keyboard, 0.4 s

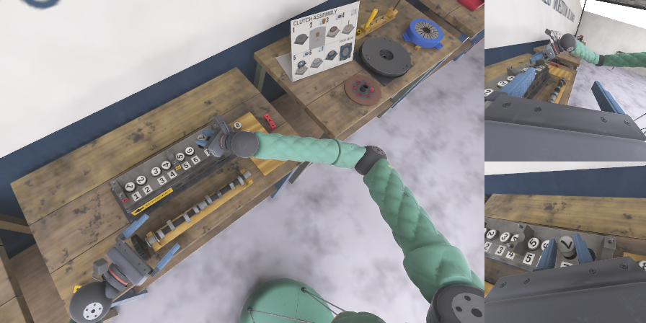R -82 819 448, -71 58 40, 49 -1 87, 34. L -166 708 91, 63 7 77, 78 -3 -63, 110. Base. Camera 983, 7 91 40, 100 -8 0

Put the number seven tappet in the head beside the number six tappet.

R> a1 f13 x8
